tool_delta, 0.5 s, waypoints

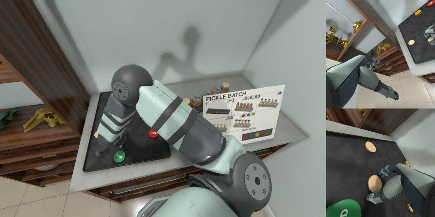R -234 615 313, 0 100 0, -45 1 89, 60, tips 12 3 105, 19 75 106, 5 75 105, -8 34 55. L -381 319 33, 0 100 0, 62 0 -78, 81, tips 13 10 103, 18 -89 104, 3 -89 105, -11 -90 102. Base. Head -39 49. Camera 639, 0 75 66, 100 0 0

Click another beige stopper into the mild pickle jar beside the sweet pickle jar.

R500500506500500500497t500503500i500498500m500497500r500500500 L500501500500500500500 B500500500 E500500
